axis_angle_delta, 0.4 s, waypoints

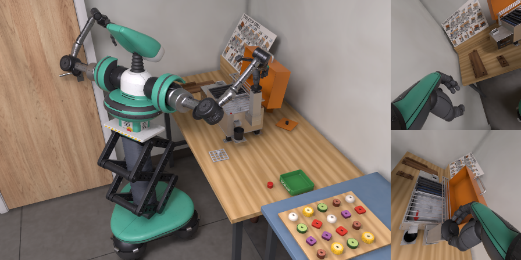R 309 -550 378, 1 0 -100, 90 43 1, 34, tips 15 22 124, 24 71 125, 6 71 126, -10 40 66, -21 39 60. L 306 367 402, 0 0 -100, -94 34 0, 35, tips 15 -22 124, 24 -72 126, 6 -72 125, -10 -41 66, -22 -39 60. Base. Camera -1174 -1254 1265, 66 48 -58, 57 -82 -4

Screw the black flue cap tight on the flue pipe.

right position: -0.1 0.0 0.0; rotation: -0.08 0.99 0.10 0.5; gripper: 2.5; thumb: 0.0 0.5 0.0; index: 0.0 -0.4 0.1; middle: 0.0 -0.6 0.0; ring: 0.0 0.0 0.0; little: 0.0 0.0 0.0
left position: 0.0 0.0 0.0; gripper: 3.5; thumb: 0.0 0.1 0.0; index: 0.0 0.0 0.0; middle: 0.0 0.0 0.0; ring: 0.0 0.0 -0.1; little: 0.0 0.0 0.0
base: 0.0 0.0 0.0
